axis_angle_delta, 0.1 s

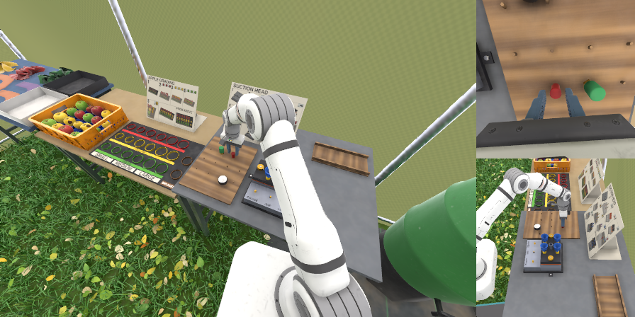R 586 379 51, 0 0 -100, 12 99 0, 35. Base. Camera -2 172 737, 62 19 -77, 29 -96 0

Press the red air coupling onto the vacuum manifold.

position: 0.0 0.0 -0.7; rotation: 0.24 -0.97 -0.04 0.1
base: 0.0 0.0 0.0
